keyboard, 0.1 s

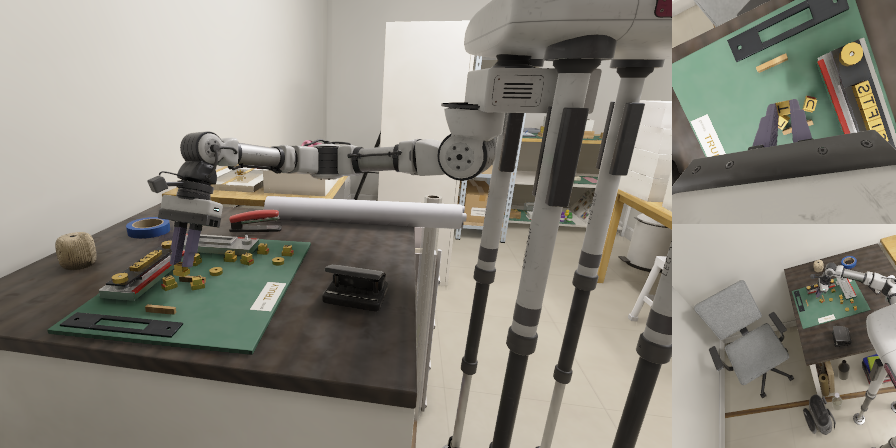R -297 327 711, -14 91 -40, -95 -1 31, 17. Base. Camera 404, 0 33 94, 100 -1 0

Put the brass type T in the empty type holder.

> a3 r2 w21 e7 x17
